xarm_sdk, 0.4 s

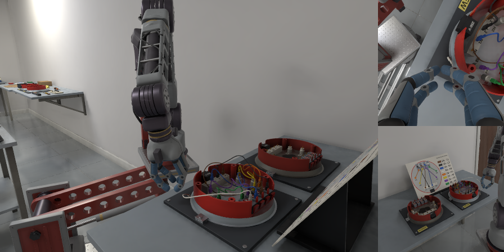R 206 -425 68, 22 9 -97, 78 -62 12, 0, tips 18 -8 146, 18 8 147, -18 13 146, -18 -15 146. Base. Camera 23 -1037 414, 34 90 -27, 93 -36 -2
arm.set_servo_cartesian([206.0, -424.8, 68.4, 173.1, -11.8, 52.8])
arm.set_gripper_position(0)
arm.move_thumb(18.3, -8.4, 146.2)
arm.move_index(18.4, 7.6, 146.6)
arm.move_middle(-18.4, 13.2, 146.3)
arm.move_ring(-18.4, -14.7, 146.4)
base.move(0.0, 0.0, 0.0)

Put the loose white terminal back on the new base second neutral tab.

arm.set_servo_cartesian([212.8, -427.5, 67.2, 159.4, -15.5, 63.1])
arm.set_gripper_position(4)
arm.move_index(18.4, 7.5, 146.9)
arm.move_middle(-18.4, 13.4, 146.4)
arm.move_ring(-18.4, -14.9, 146.5)
